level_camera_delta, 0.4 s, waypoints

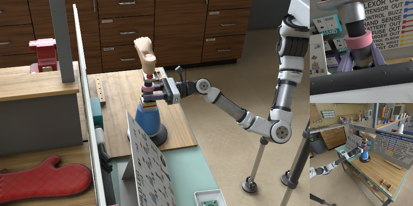R -12 836 1119, -97 0 -23, -23 -3 97, 39. Base. Camera 1865, 2 62 79, 100 -3 0

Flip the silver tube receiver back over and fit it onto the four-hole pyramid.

R498494501501500500461 B500500500
